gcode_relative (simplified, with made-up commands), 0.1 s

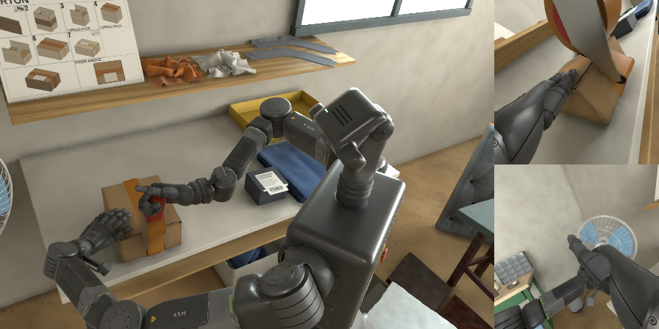R 408 164 1104, -4 95 -31, 93 15 35, 0, tips 68 93 80, 22 44 72, 5 40 69, -11 40 71, -29 47 80. L 589 109 847, 9 -43 -90, -18 88 -44, 30, tips 55 -104 74, 27 -145 96, 4 -154 102, -18 -145 97, -40 -123 85. Base. Camera -81 680 1805, 34 -72 -60, -86 -49 10

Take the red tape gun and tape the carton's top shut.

T1 G91 G1 X6.5 Y-3.7 Z2.7 A0.5 B1.1 C0.0 S0.0
T2 G91 G1 X-0.5 Y0.1 Z0.3 A0.0 B0.0 C0.0 S27.5
T2 M100 (ring) 0.0 1.1 1.0
